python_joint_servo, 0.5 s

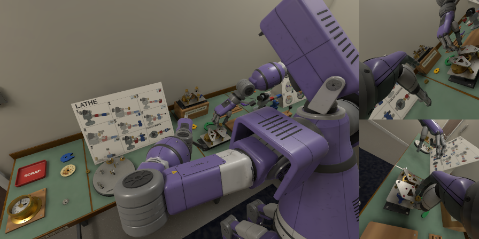R joints 125 35 -120 113 96 -28 -9, 427 -2 77, 0 0 -100, 17 98 0, 22, tips 15 28 124, 23 65 126, 6 65 126, -10 40 66. L joints 20 96 -26 139 -11 -20 86, 420 215 120, 42 -19 -89, -74 49 -45, 96, tips 15 12 123, 24 -105 124, 6 -106 125, -10 -40 66. Torso joints 444. Base. Camera -74 507 713, 66 -34 -67, -46 -89 0
right.servo_j([2.188, 0.613, -2.091, 1.964, 1.669, -0.492, -0.160])
right.gripper.move(0.022)
right.move_thumb(0.015, 0.028, 0.124)
right.move_index(0.023, 0.065, 0.126)
right.move_middle(0.006, 0.065, 0.126)
right.move_ring(-0.010, 0.040, 0.066)
left.servo_j([0.353, 1.673, -0.460, 2.423, -0.187, -0.349, 1.500])
left.gripper.move(0.096)
left.move_thumb(0.015, 0.012, 0.123)
left.move_index(0.024, -0.105, 0.124)
left.move_middle(0.006, -0.106, 0.125)
left.move_ring(-0.010, -0.040, 0.066)
torso.move(0.444)
base.move(0.000, 0.000, 0.000)

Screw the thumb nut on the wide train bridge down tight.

right.servo_j([1.877, 0.507, -1.681, 1.591, 2.079, -1.149, -1.260])
right.gripper.move(0.021)
right.move_thumb(0.015, 0.029, 0.124)
left.servo_j([0.345, 1.666, -0.459, 2.418, -0.188, -0.347, 1.495])
left.move_index(0.024, -0.106, 0.124)
left.move_middle(0.005, -0.106, 0.125)
torso.move(0.446)
